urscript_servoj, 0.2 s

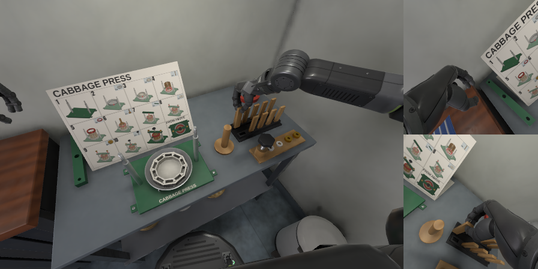R joints 95 60 -94 111 69 -57 38, 503 -223 171, 0 1 -100, 94 34 0, 4, tips 15 38 124, 23 57 125, 6 57 125, -10 41 58, -21 40 53. L joints 107 79 -92 99 79 -68 26, 490 447 257, 0 0 -100, -100 -7 0, 29, tips 15 -25 124, 23 -69 125, 6 -69 125, -10 -40 66, -21 -39 60. Torso joints 290. Base. Head -9 49. Camera 88 -13 575, 62 -10 -78, -16 -99 1
servoj([1.6604, 1.0456, -1.6435, 1.9377, 1.2014, -0.9888, 0.6682]) # right
rq_move(245) # right
set_thumb([0.015, 0.038, 0.124]) # right
set_index([0.023, 0.057, 0.125]) # right
set_middle([0.006, 0.057, 0.125]) # right
set_ring([-0.010, 0.041, 0.058]) # right
set_little([-0.021, 0.040, 0.053]) # right
servoj([1.8706, 1.3796, -1.6093, 1.7350, 1.3765, -1.1894, 0.4603]) # left
rq_move(179) # left
set_thumb([0.015, -0.025, 0.124]) # left
set_index([0.023, -0.069, 0.125]) # left
set_middle([0.006, -0.069, 0.125]) # left
set_ring([-0.010, -0.040, 0.066]) # left
set_little([-0.021, -0.039, 0.060]) # left
set_torso([0.290])
set_base([0.000, 0.000, 0.0000])
set_head([-0.1595, 0.8551])

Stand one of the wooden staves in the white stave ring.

servoj([1.6754, 0.8746, -1.6447, 1.9207, 1.1630, -1.0355, 0.7736]) # right
rq_move(255) # right
set_thumb([0.017, 0.056, 0.116]) # right
set_index([0.022, 0.049, 0.122]) # right
set_middle([0.005, 0.048, 0.121]) # right
set_ring([-0.010, 0.042, 0.056]) # right
set_little([-0.021, 0.041, 0.051]) # right
servoj([1.8721, 1.3798, -1.6078, 1.7352, 1.3776, -1.1912, 0.4596]) # left
rq_move(178) # left
set_base([0.000, 0.000, -0.0005])
